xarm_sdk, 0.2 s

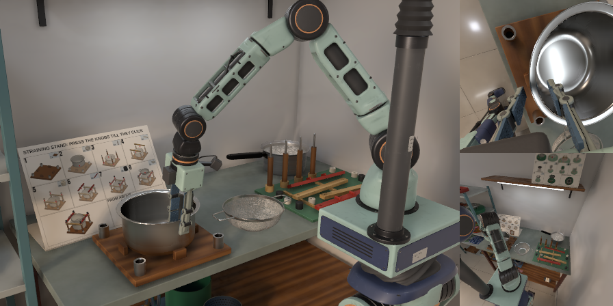R 362 400 980, 21 1 -98, 98 -2 21, 45. Base. Camera -655 961 1551, 77 -55 -32, -58 -82 1
arm.set_servo_cartesian([361.7, 399.8, 980.5, 168.0, -0.6, 89.0])
arm.set_gripper_position(280)
base.move(0.0, 0.0, 0.0)

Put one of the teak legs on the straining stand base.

arm.set_servo_cartesian([361.8, 388.8, 1023.2, 168.5, -1.2, 84.6])
arm.set_gripper_position(276)
